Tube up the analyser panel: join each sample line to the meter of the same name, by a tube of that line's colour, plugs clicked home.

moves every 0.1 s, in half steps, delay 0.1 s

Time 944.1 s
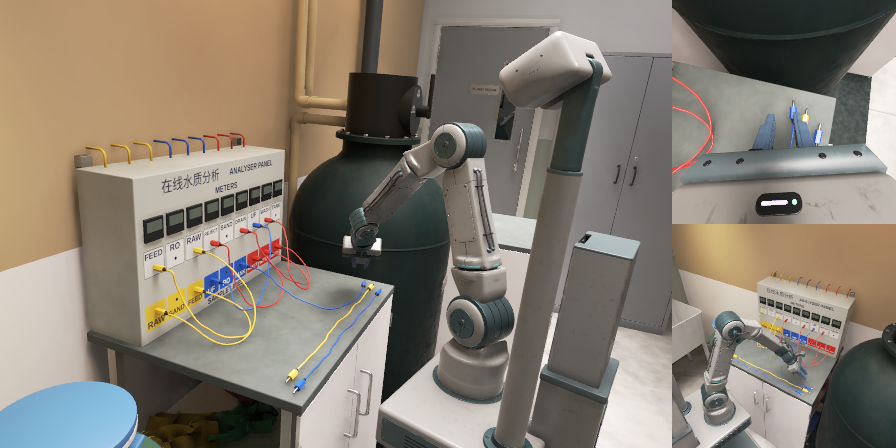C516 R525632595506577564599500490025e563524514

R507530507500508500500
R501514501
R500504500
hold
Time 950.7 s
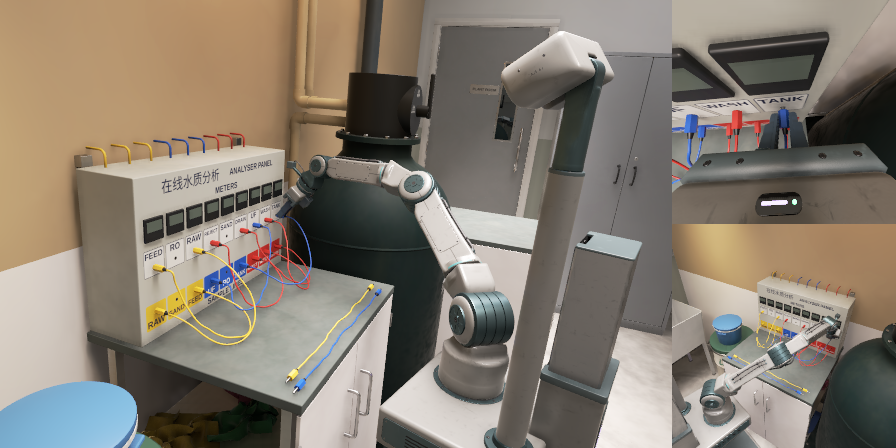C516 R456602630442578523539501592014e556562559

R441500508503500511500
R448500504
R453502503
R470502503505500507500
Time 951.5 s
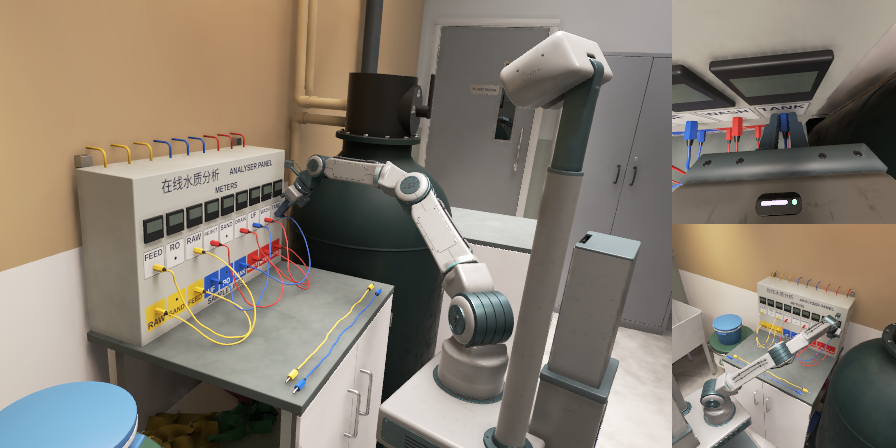C516 R454602630441577525539500592014e556561559

R507502498
R508502500499500499500
hold
R511502500499500499511
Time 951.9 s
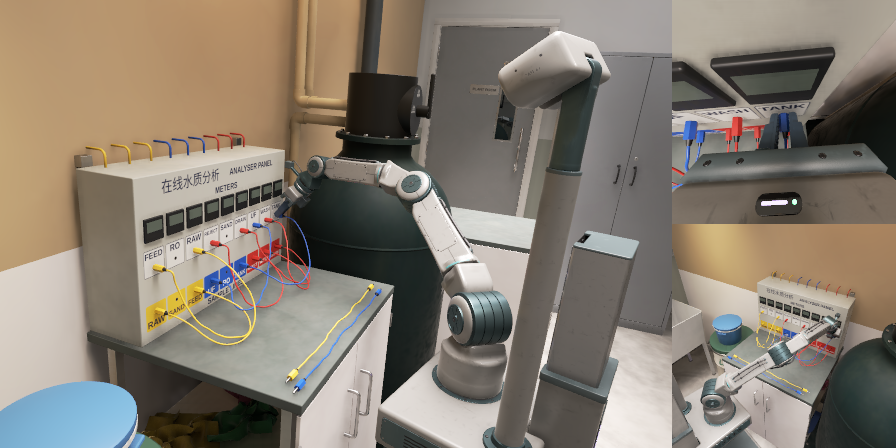C516 R454602630441577525539500592014e557560559

hold
hold
hold
R498498496
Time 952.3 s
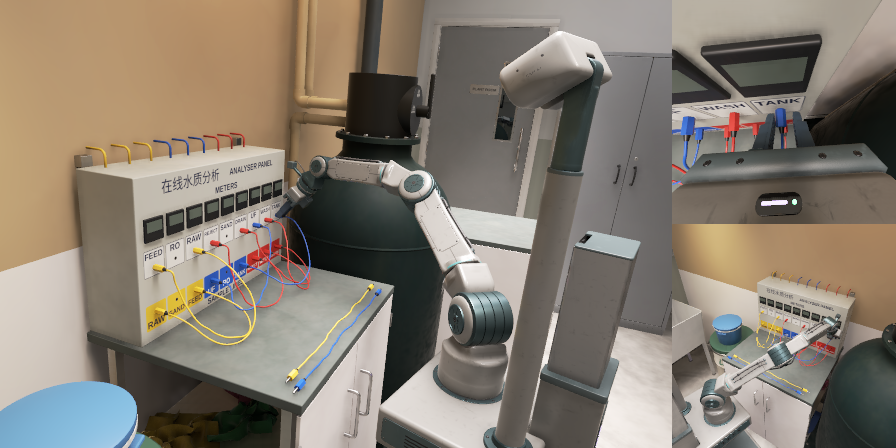C516 R456602631441577525539500592025e558560559

R509482490
R526466483500498500500
R553458472500488500500
R572462460500476500500e585466496
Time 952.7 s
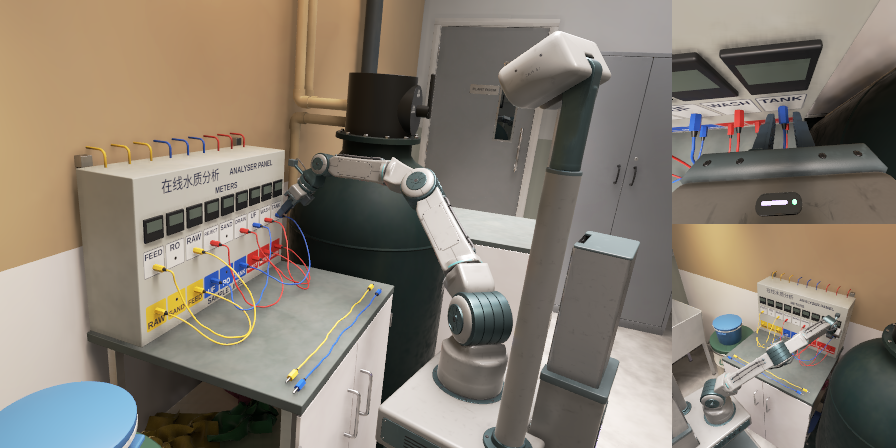C516 R459597628441577524538500592025e564555557

R572476439500466500500
R563490417500460500500
R544506396500462500500
R529514385499464501500
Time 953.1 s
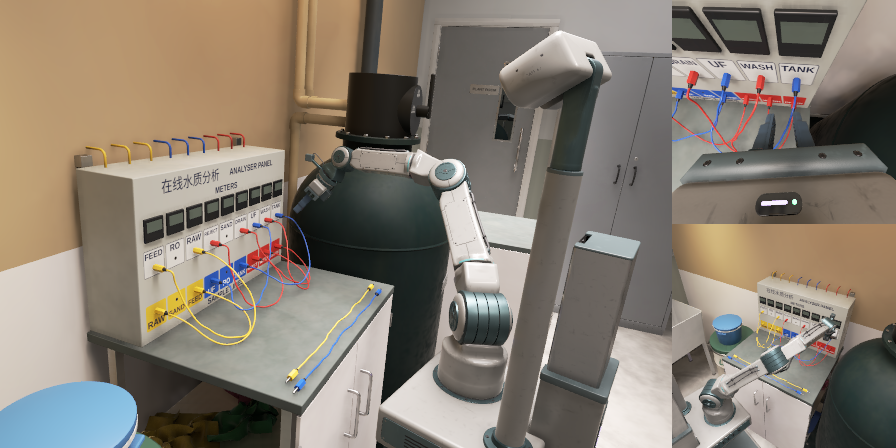C516 R473593615437577510515500599025e583548555

R519522382497466500500
R515522383499468499500e549488485
R513522382499470499500
R513522379499470499500
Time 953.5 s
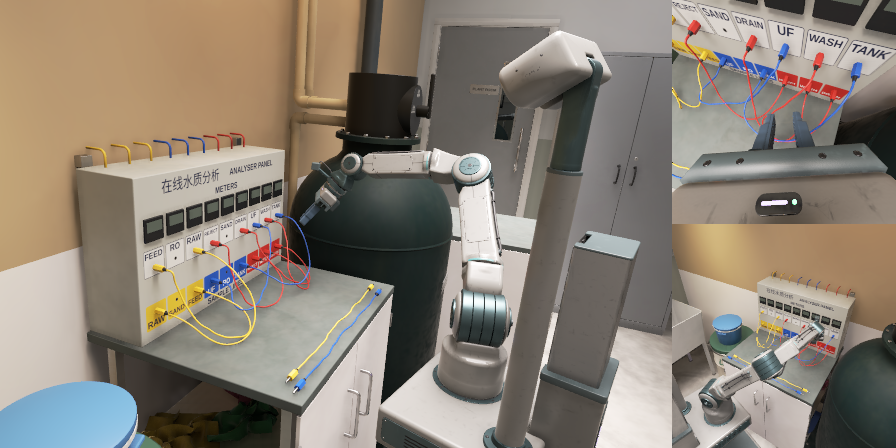C516 R477597591436577495492500600025e594545551

R513524382500468500500
R513522382500468500500
R515522383497470500500
R515522383497470500500
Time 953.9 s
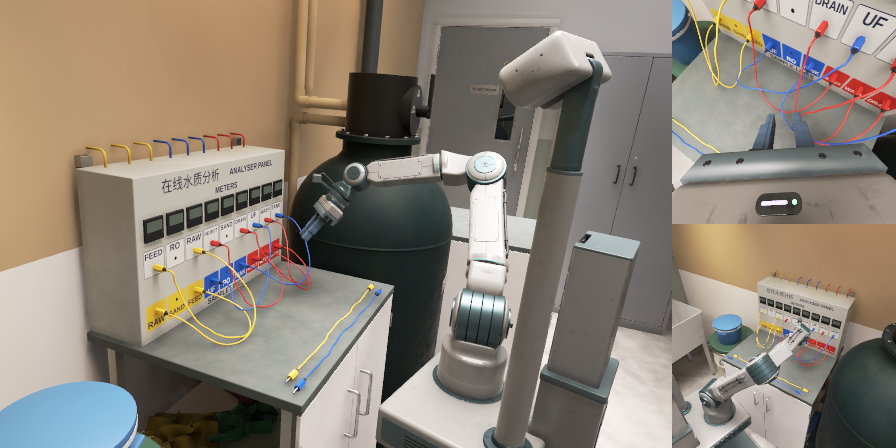C516 R480602566438577482471499596025e600543548

R515522383499470499500
R513522385499470499500
R513522385500470500500
R513522385500470500500
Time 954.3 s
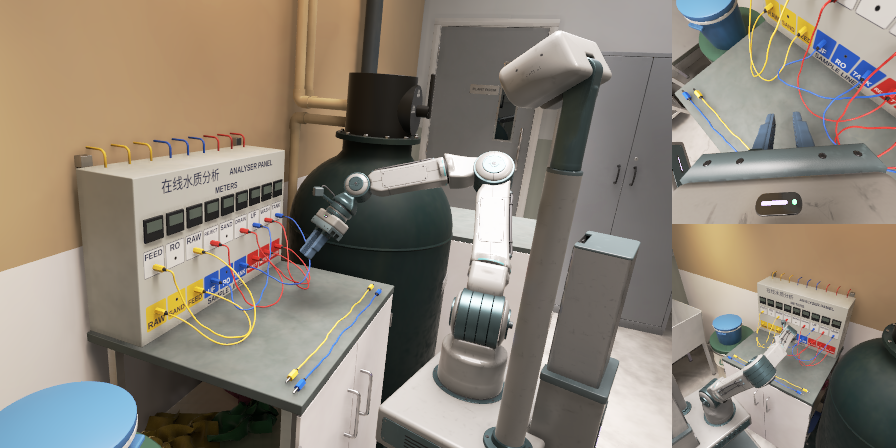C516 R483606542444577469452500587025e602543547

R516520385500470500500
R515520383497470500500
R515524386497470500500
R512528389499470499500
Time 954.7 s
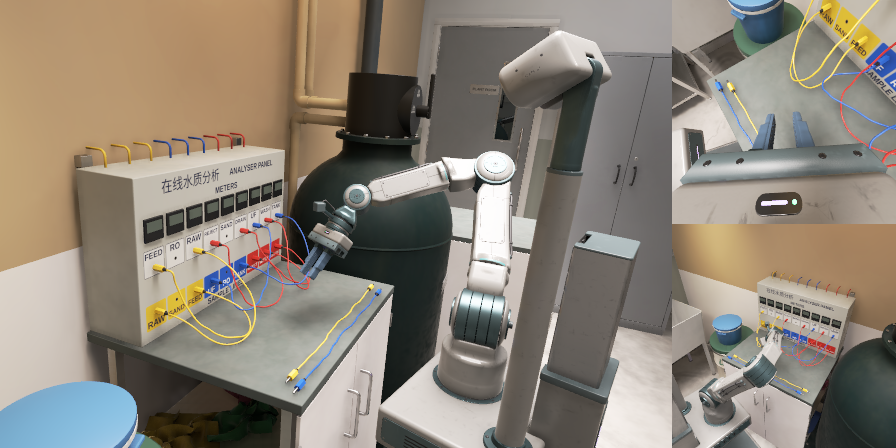C516 R486611518452576458434500575025e600543548

R508532391500468500500
R504540392500468500500
R501550398500470500500
R496560404500472500500
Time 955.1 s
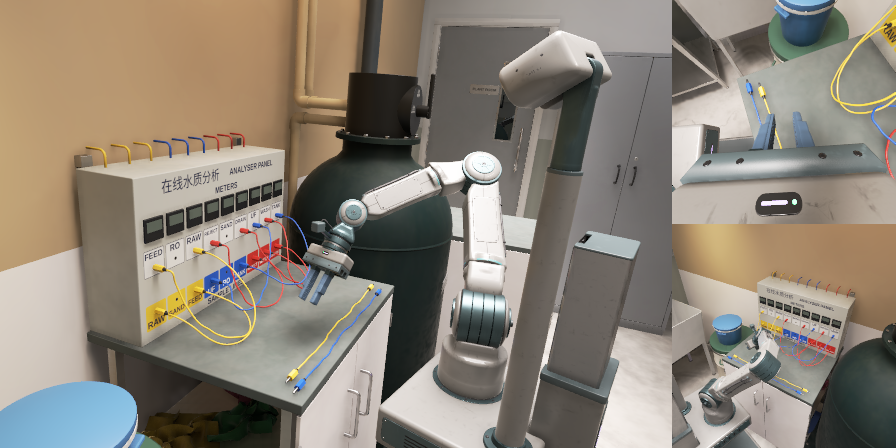C516 R488617497461577449421500561025e591544551

R490566413500474500500
R487568426500476500500
R488558445500480500500
R490544464499486501500
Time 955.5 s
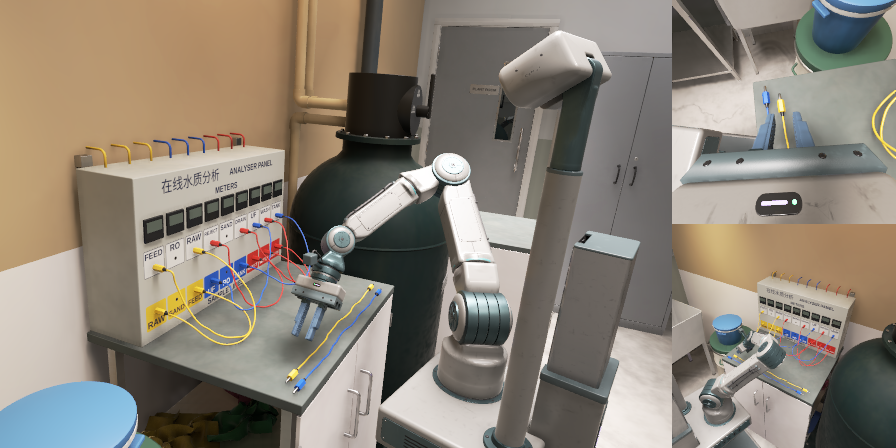C516 R486632477473577442410500543025e568549553

R495526482
R497512492500498500500
hold
hold
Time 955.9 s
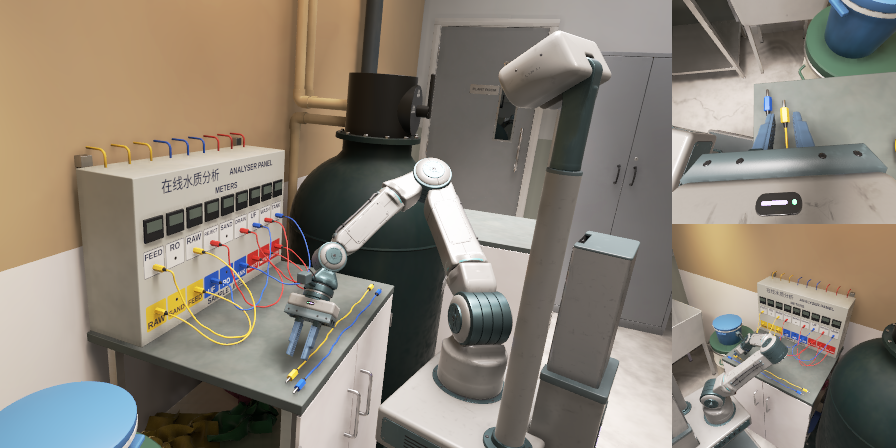C516 R484637473475577440408500538025e563550553

hold
hold
R500500500
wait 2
R498514496
R495530490
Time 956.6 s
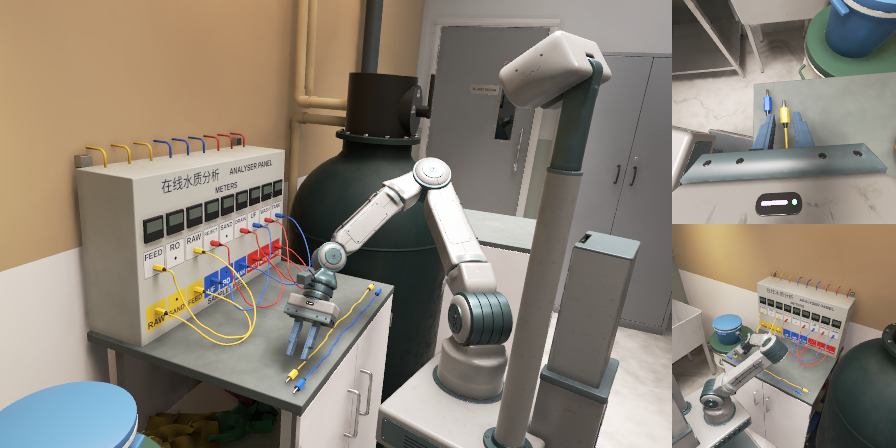C516 R484638473475577441408500538025e562551553

R494534489
R495528490
R498522490
R498518490
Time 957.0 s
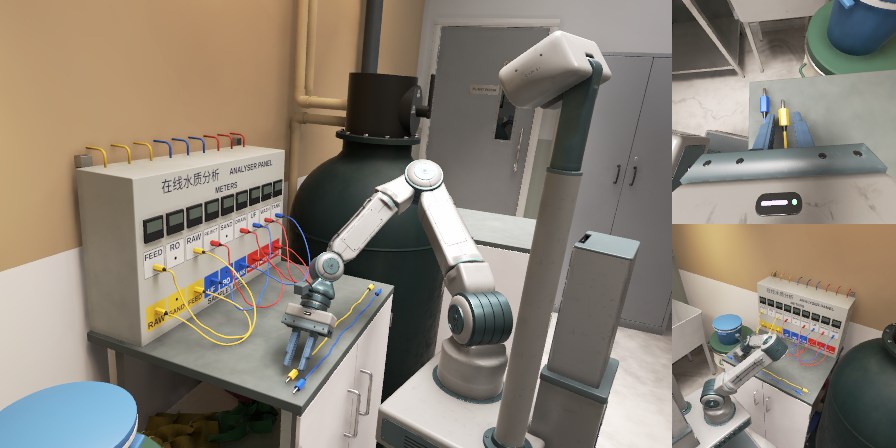C516 R483644471475577441408500538025e556552552

R497510494
R499504499
hold
R500500500500502500475
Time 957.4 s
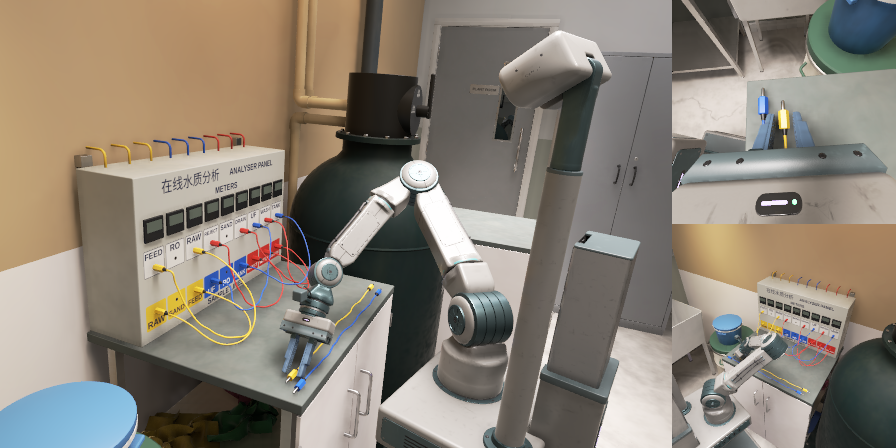C516 R483646470475577441408500538025e555553552

hold
R500500500500500500500
hold
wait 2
R500478500
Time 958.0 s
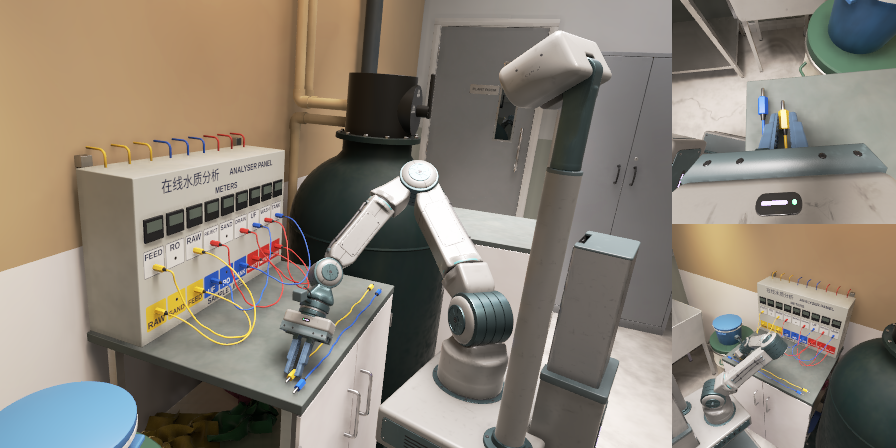C516 R483646470475577441408500539014e555552552

R494456503500504500500
R481436512501514499500
R464426519504524498500
R452424526504532498500
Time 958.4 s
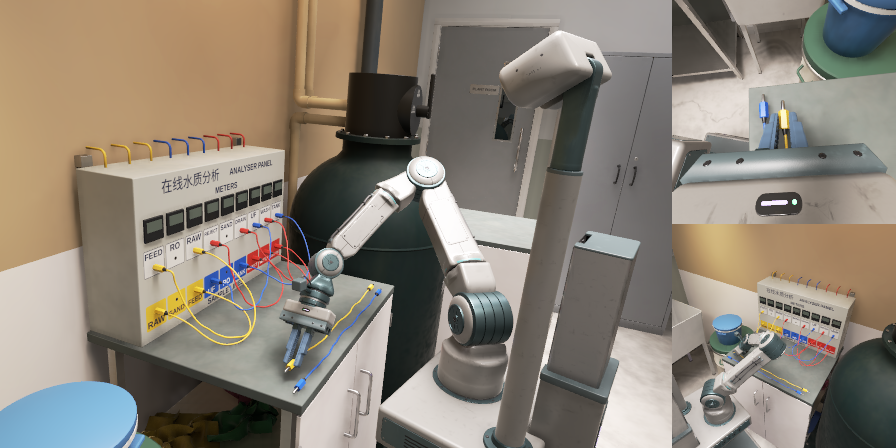C516 R480636472472577443411500545014e561545547

R447428528504536498500
R445432534504538496500
R446434532504538496500
R446438532504538498500
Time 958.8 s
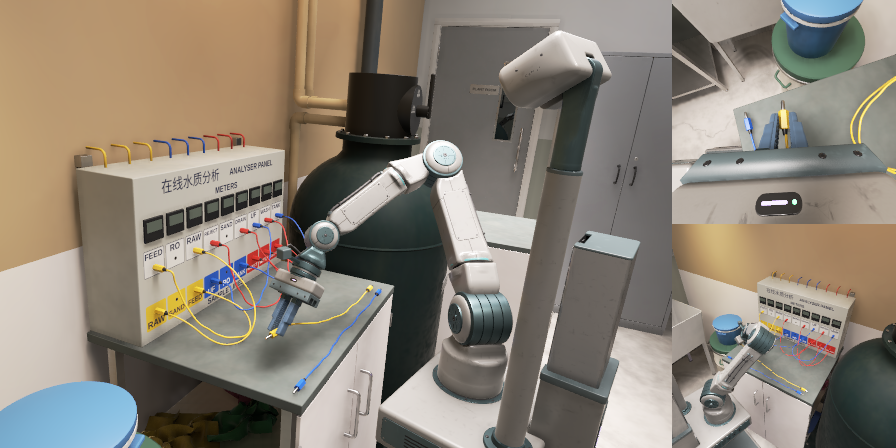C516 R469621478460580454425501566014e566534535

R445444534503538500500
R445448534501538499500
R446452535501538499500
R449456535501538501500
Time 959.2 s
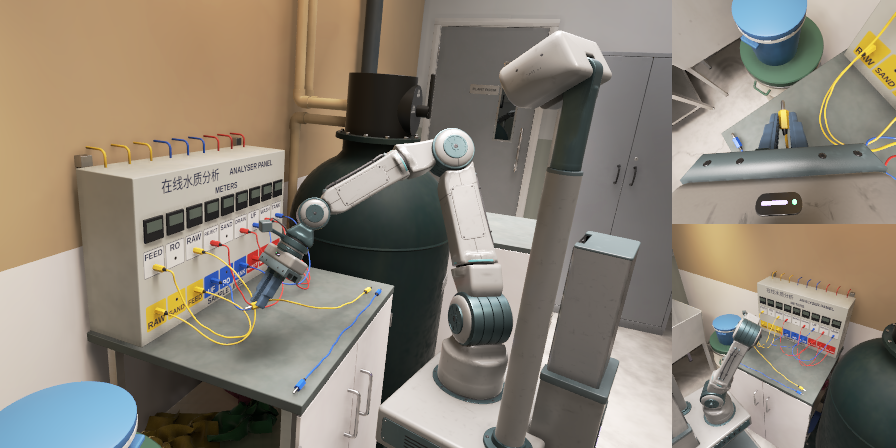C516 R458609485451581468446501584014e566527521

R451460536501538501500
R451464536501538501500
R451468536500538503500
R451472536500538503500
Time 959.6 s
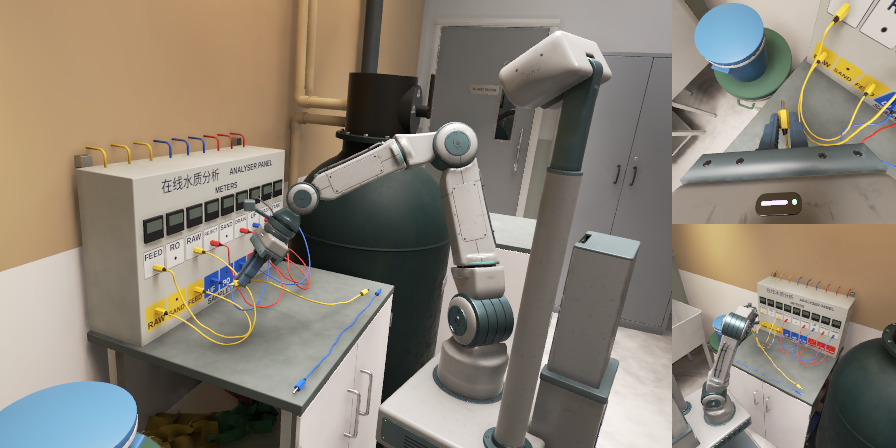C516 R448601492444581482470500595014e563523510

R452474537500538503500
R453478536500538506500
R455482537500538506500
R455492537500538506500
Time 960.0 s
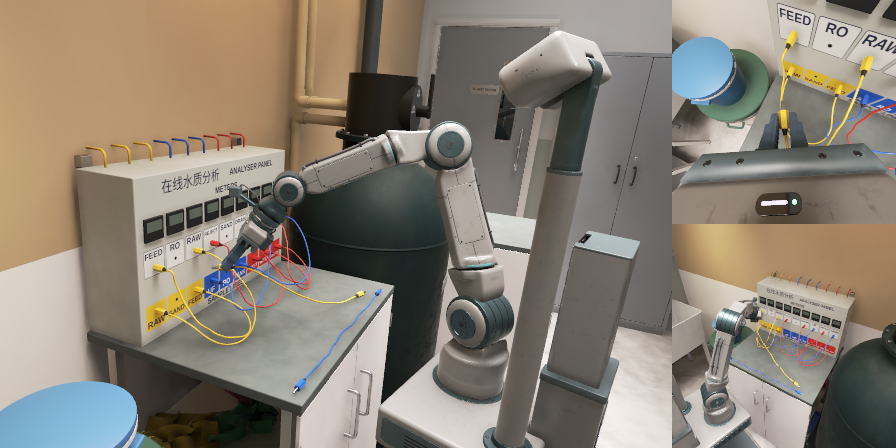C516 R438597499439579498497500600014e557523504

R452504537500538506500
R451530536502536504500
R451556533502532504500
R457582526500526503500
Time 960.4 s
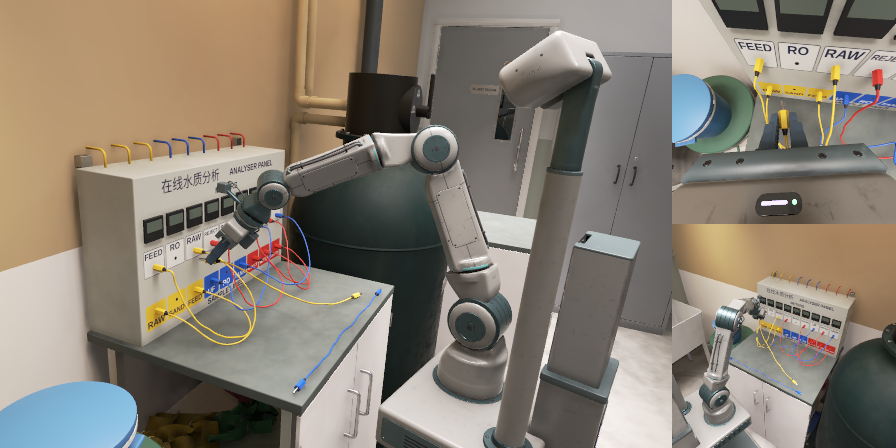C516 R427600507439578514523500597014e546527501

R467596518501518501500
R472600515500512500500
R475594512500510500500
R481574509500508500500e452532494
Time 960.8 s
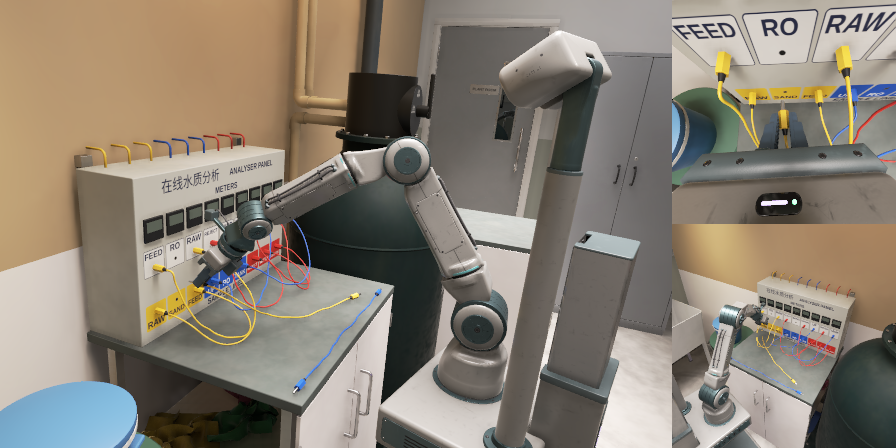C516 R420620511440577522535500594014e532534498

R487552505500506500500e467524497
R493528505e480514498
R497514503
hold
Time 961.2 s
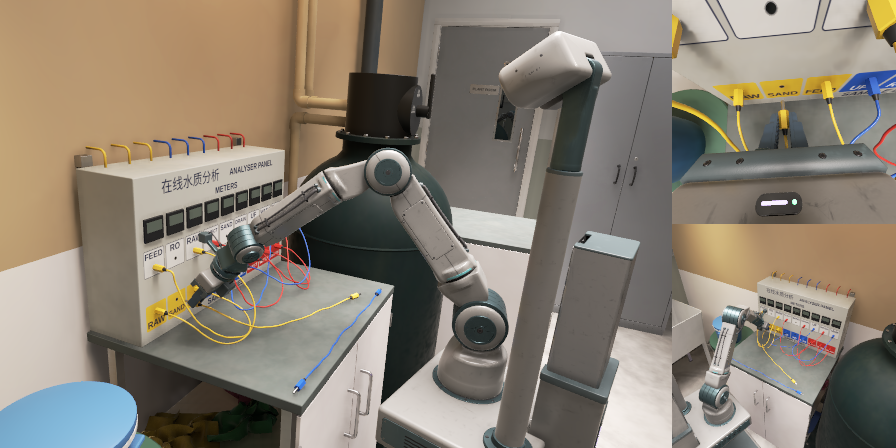C516 R417629511441577524538500592014e527537497

hold
R500500500
hold
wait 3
R486498506500502500500
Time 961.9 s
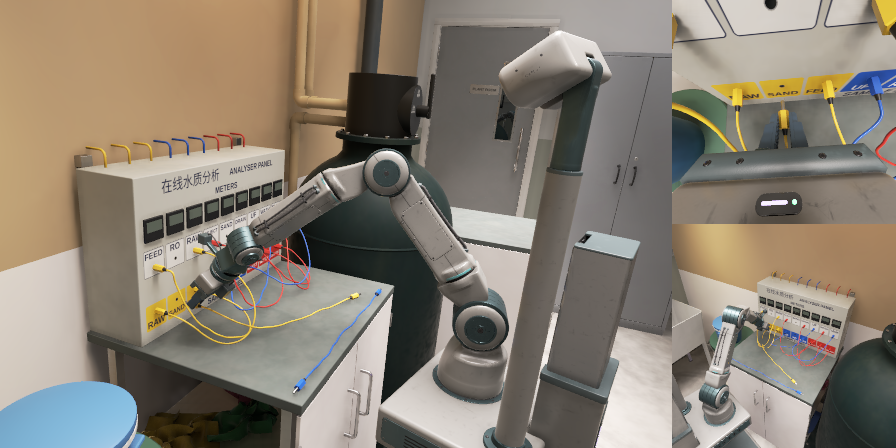C516 R417630512441577524538500592014e527537497

R471498514
R467500516
R469500513
R474500511501500501500
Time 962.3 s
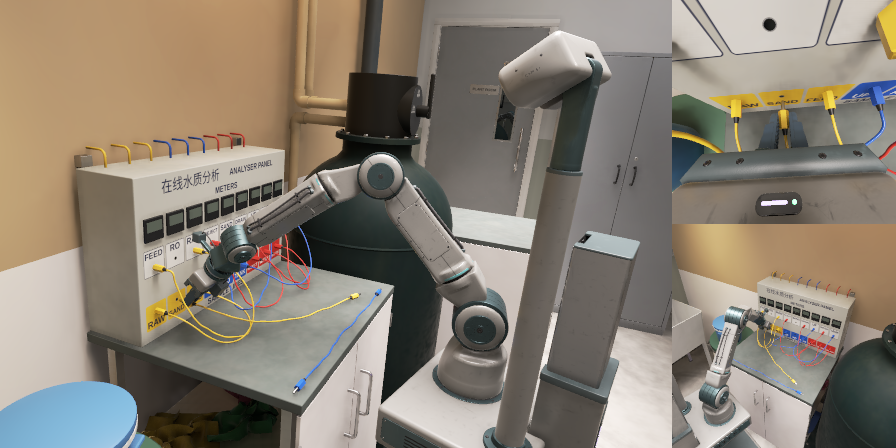C516 R412630514442577525539500592014e523541500

R474500514
R471500517502498504500
R471500517
R467502518503498506500
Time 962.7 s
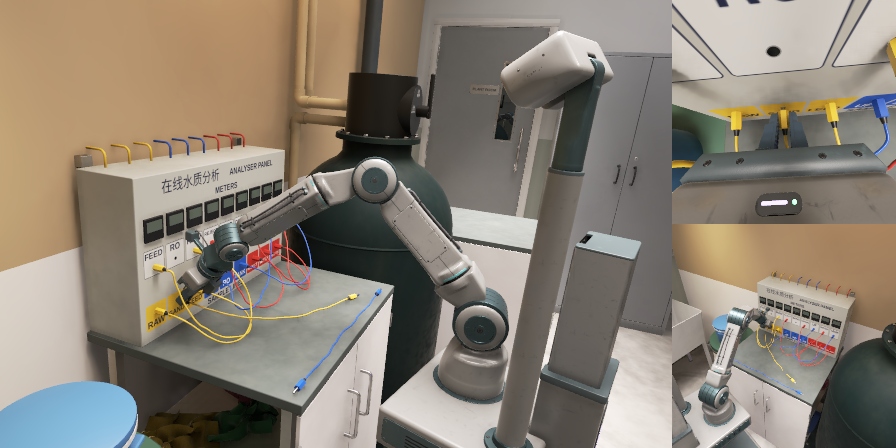C516 R409630515442578524538500592014e521544502

R465502520
R471502517
R474502517
R481500512502500507500
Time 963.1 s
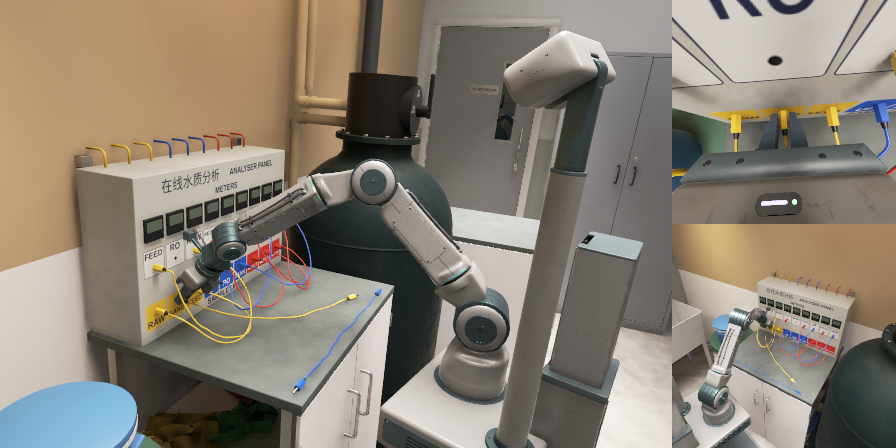C516 R408630516442578524538499592014e520544503

R490500507500502506500
R496500504
R501500501500504503500
R501500501
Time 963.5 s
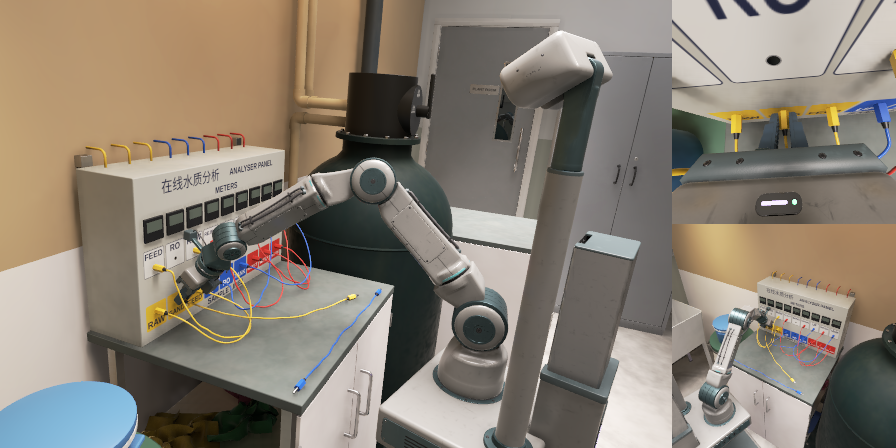C516 R408630516442578524538500592014e521543502

R501500501
R501500501501502501500
hold
R501500501
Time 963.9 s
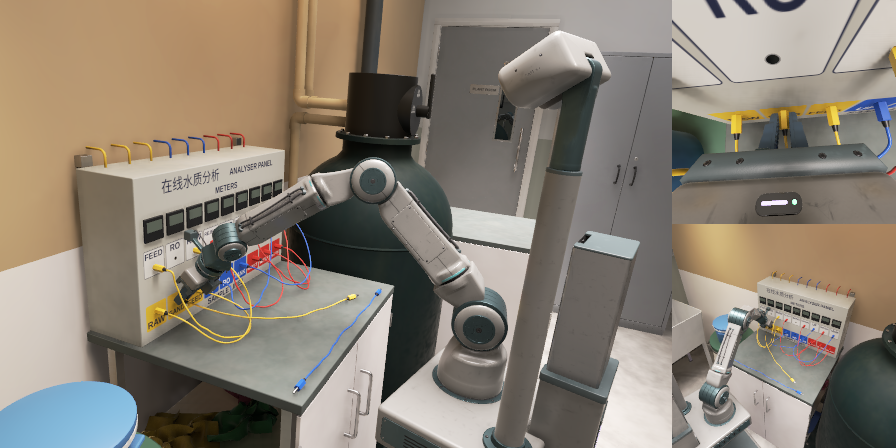C516 R408630516441577525539500592014e521543501

R501500501500500500511
hold
hold
hold
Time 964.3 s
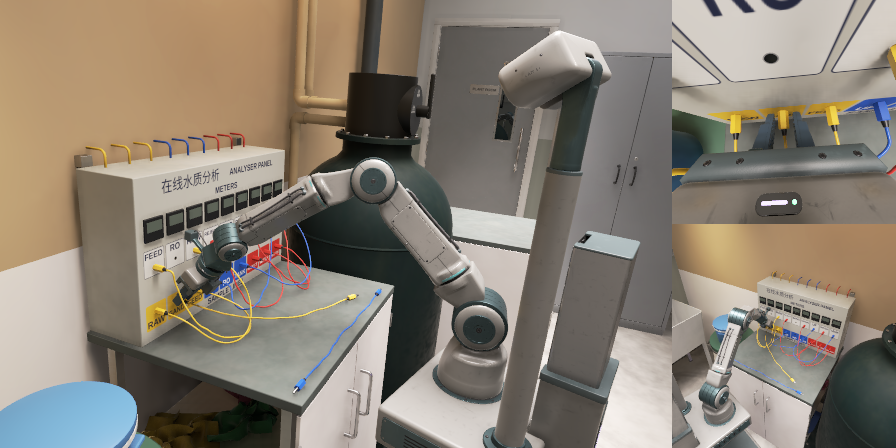C516 R408630516442577525539500592025e521543501

R501496499
R513482495
R528464490500502500500
R546440482501508501500
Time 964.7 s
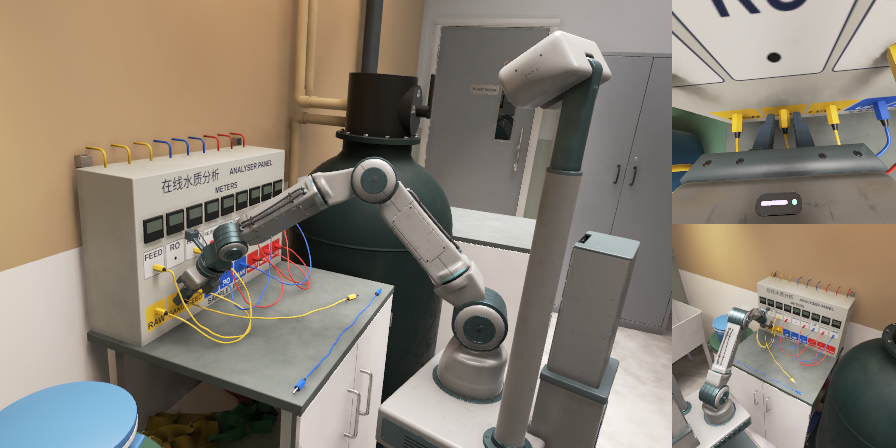C516 R410627515441577525539500592025e524540500

R557426476500512500500
R563418473500516500500
R567418477500520500500
R574424484500526500500
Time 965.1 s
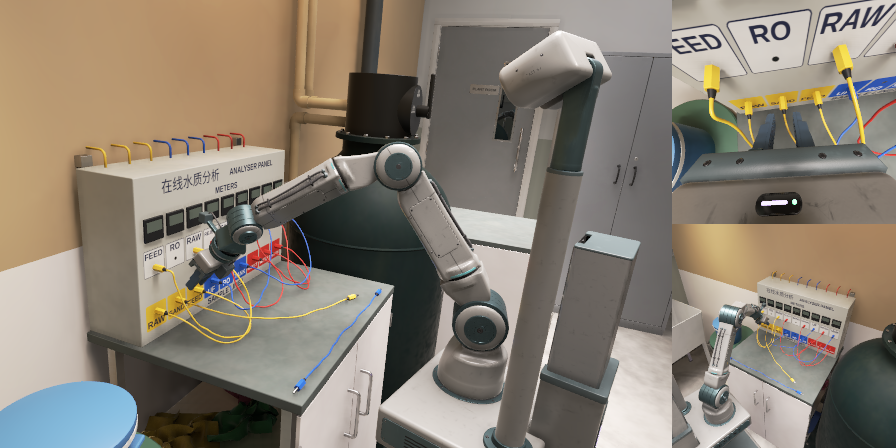C516 R422612510443577530547500588025e538530493

R580434495501532499500
R581454512501536499500
R578474525500538500500
R575494539500540500500
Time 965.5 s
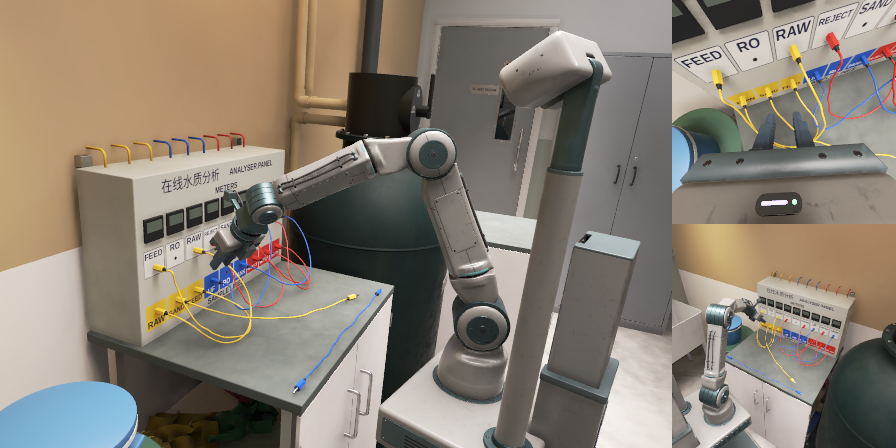C516 R438600510452577543566500575025e550523488

R573506545501540499500
R570514548501540499500
R569516549500540500500
R570516551500538500500
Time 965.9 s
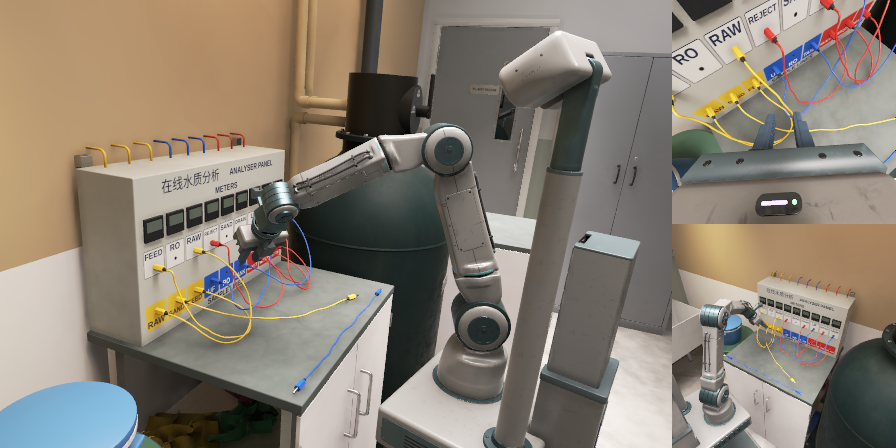C516 R453601519466576555585500553025e555522487

R569516552500538500500
R569518549500538500500
R569518549501540499500
R569518549500540497500
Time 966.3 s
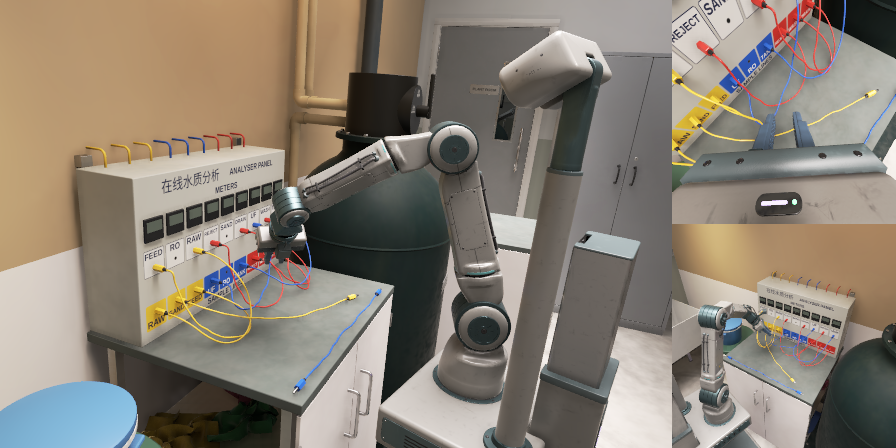C516 R465604529479577561595501531025e557521487

R569518549499538499500
R569518549500538500500
R570516548500540500500
R569518547500540500500
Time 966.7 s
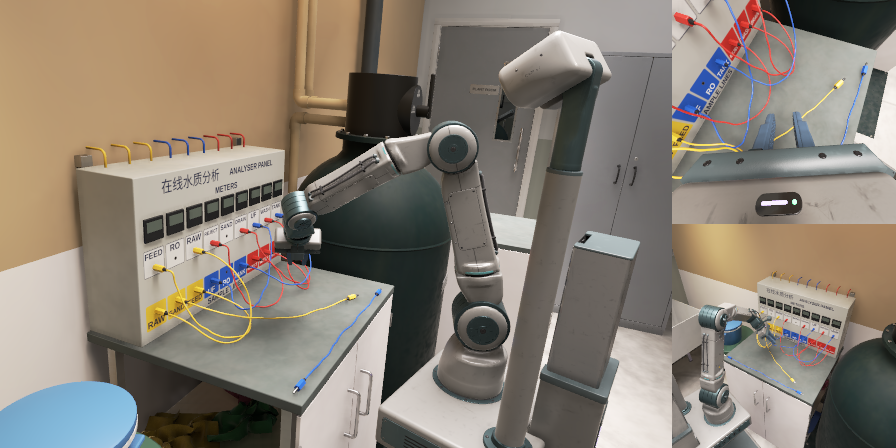C516 R481609541500577564600500500025e558521489

R567518548500538500500
R566522549501538499500
R566526549501538499500
R562534548500538500500
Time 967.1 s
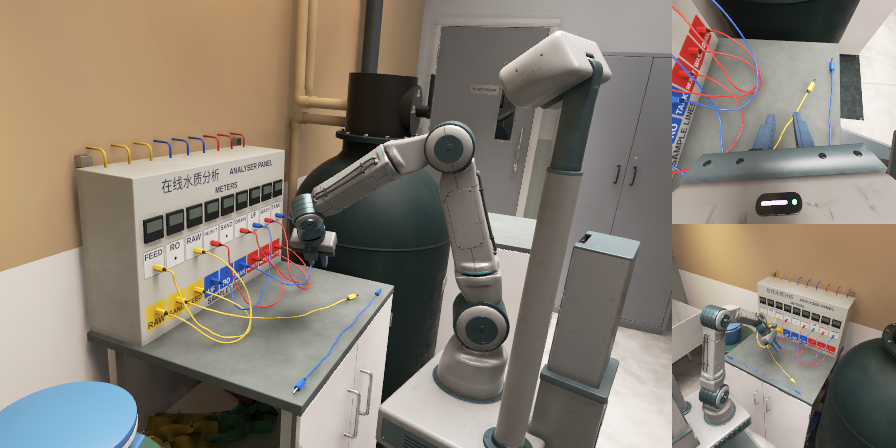C516 R495613551518576562596500473025e556522492

R560538547500538500500
R557546550500540500500
R552556550500538500500e461522540
R545566549500536500500
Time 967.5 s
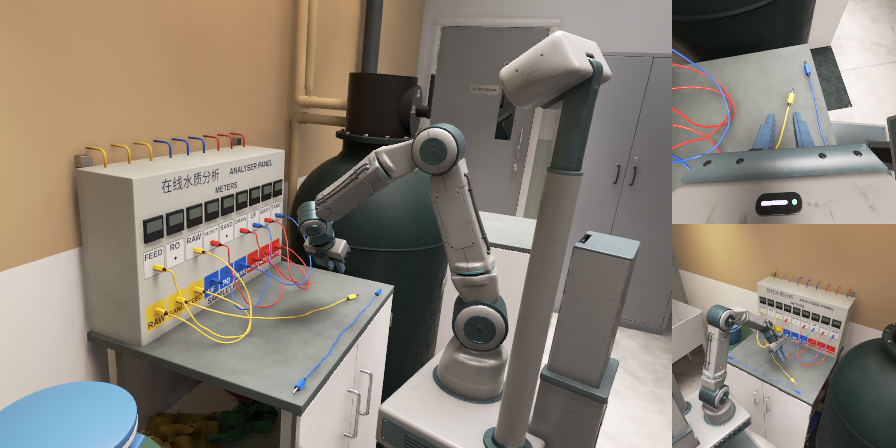C516 R508622561534577554585500447025e550525498

R537570545500534500500
R526562534500526500500
R517546523500518500500
R509526514500510500500
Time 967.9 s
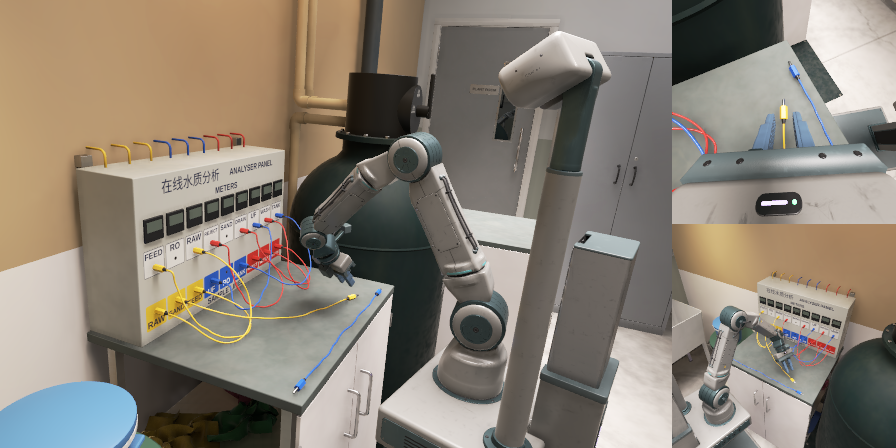C516 R514635570545577546571500430025e540531506

R503512506
R501504501
R500502500
hold
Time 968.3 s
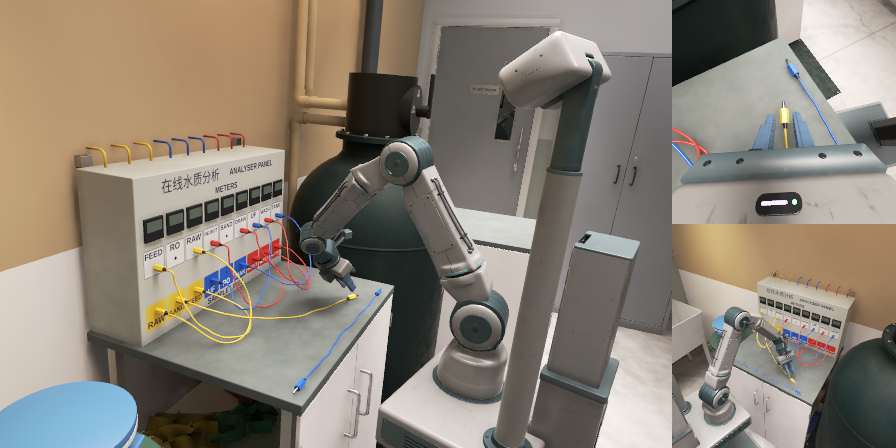C516 R515638571547577544569500427025e539532507

hold
hold
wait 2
R503514503
R506530505500502500500
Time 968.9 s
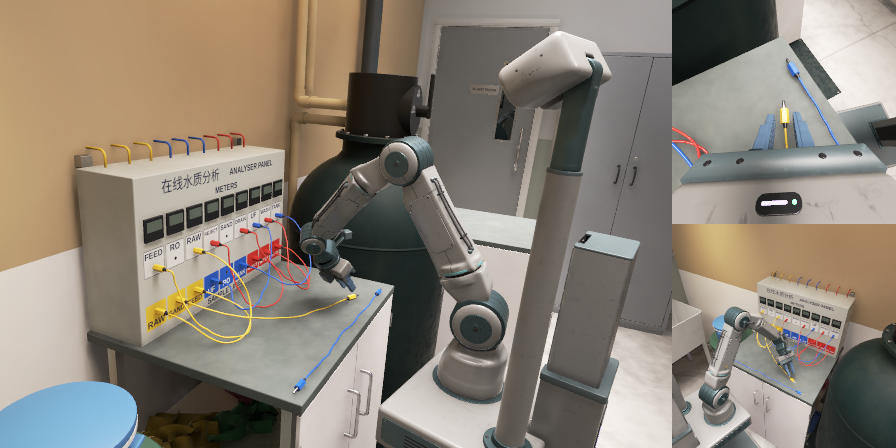C516 R515638571547577544569500428025e539532507

R509534508
R509530508
R509522508
R507518507
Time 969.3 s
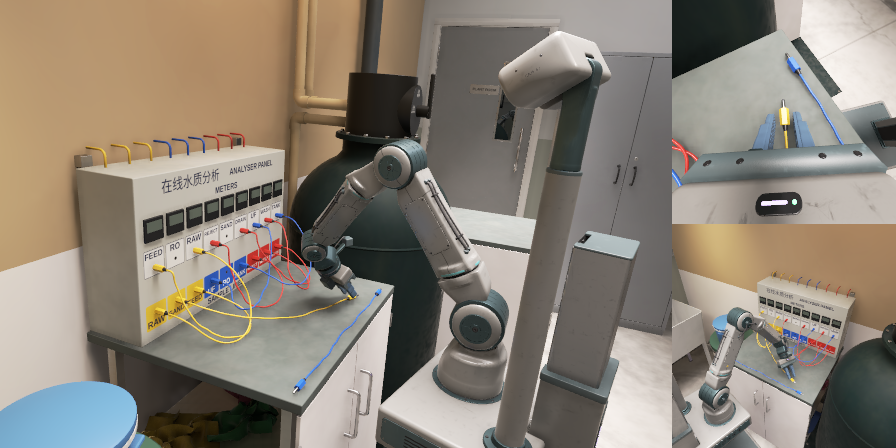C516 R517644573547577544568500427025e536534509

R504510504
R501504501
hold
R500500500501500501475
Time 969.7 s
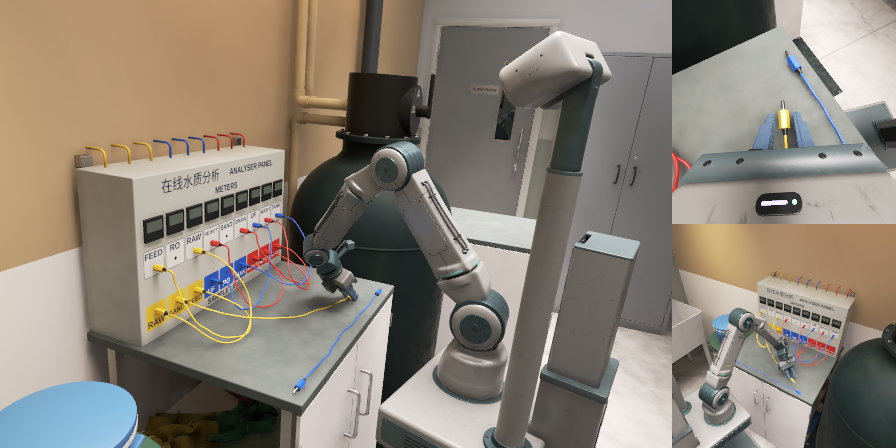C516 R518647574547577544568500427025e534536510

hold
hold
hold
hold
hold
